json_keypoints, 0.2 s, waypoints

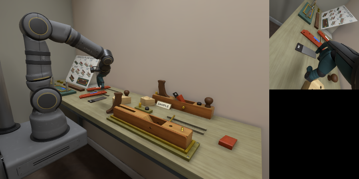R 378 73 104, -1 -3 -100, 36 93 -3, 31, tips 13 9 91, 13 69 91, 5 37 62. Base. Camera -122 -622 335, 74 62 -27, 65 -76 3
{"arm": {"points": [380.0, 76.2, 224.1, 369.1, 48.8, 105.0, 387.6, 96.2, 103.3], "thumb": [12.6, 9.5, 90.8], "index": [12.7, 69.3, 91.5], "middle": [5.0, 36.8, 62.3]}, "base": [0.0, 0.0, 0.000]}

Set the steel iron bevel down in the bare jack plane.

{"arm": {"points": [398.0, 152.2, 160.3, 396.4, 122.4, 41.3, 398.5, 172.9, 39.4], "thumb": [12.5, 9.1, 90.5], "index": [12.5, 69.3, 91.4], "middle": [5.3, 36.7, 62.4]}, "base": [0.0, 0.2, 0.001]}
